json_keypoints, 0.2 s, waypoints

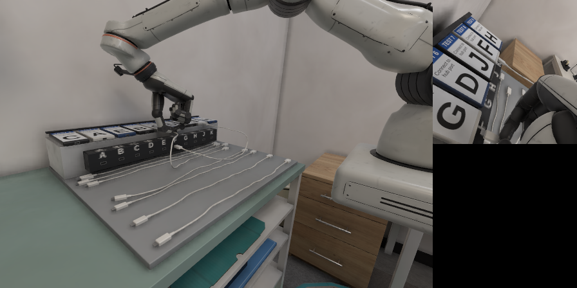R 652 205 98, -11 -3 -99, -17 -98 5, 0, tips 23 55 155, 27 72 157, 10 63 91, -14 60 81, -31 59 74. Base. Camera 122 628 254, 62 -74 -27, -76 -65 5
{"arm": {"points": [664.5, 208.6, 217.2, 653.3, 215.0, 97.5, 650.0, 195.3, 98.5], "thumb": [22.9, 55.2, 155.0], "index": [26.7, 71.8, 157.0], "middle": [9.5, 62.8, 91.4], "ring": [-14.5, 59.7, 81.1], "little": [-31.2, 58.8, 73.8]}, "base": [0.0, 0.0, 0.000]}

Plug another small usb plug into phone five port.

{"arm": {"points": [666.7, 210.6, 219.1, 655.5, 217.0, 99.4, 652.1, 197.3, 100.4], "thumb": [25.3, 65.2, 150.0], "index": [28.4, 62.0, 151.0], "middle": [9.5, 63.8, 89.4], "ring": [-14.5, 61.7, 79.0], "little": [-30.8, 59.0, 72.6]}, "base": [0.2, 0.0, 0.000]}
